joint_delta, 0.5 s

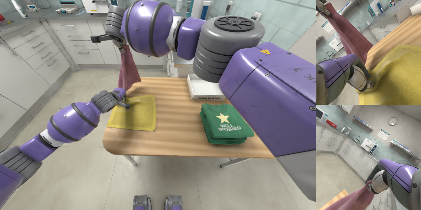R joints 119 -7 -94 53 46 -50 62, 693 180 1071, 36 11 -93, 88 29 38, 0, tips 6 43 122, 17 54 125, 7 45 62, -10 43 56. L joints 54 42 -45 106 11 -63 48, 562 198 833, 21 7 -98, -98 3 -21, 3, tips 15 -34 124, 16 -60 125, 6 -44 74, -10 -40 66. Torso joints 434. Base. Head 0 52. Camera 160 0 1310, 62 0 -78, 0 -100 0

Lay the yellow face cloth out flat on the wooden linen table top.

R499500499500499500501500t511515495i503486494m500500501r500500500 L482590506563613557468505t500504500i500497500m500500499r500500500 B500500500
